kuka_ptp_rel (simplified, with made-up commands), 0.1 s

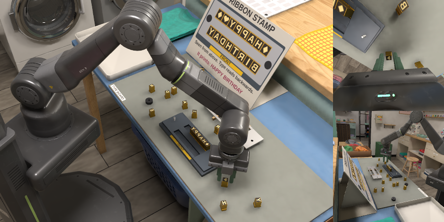R joints 70 58 66 0 56 88, 206 -598 45, 0 0 -100, 37 -93 0, 26. Torso joints 445. Base. Camera -471 -849 1072, 57 39 -72, 56 -83 -1

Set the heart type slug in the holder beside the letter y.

PTP_REL {A1 0.02, A2 0.02, A3 0.08, A4 0.00, A5 -0.10, A6 -0.02}
GRIP(0.2)
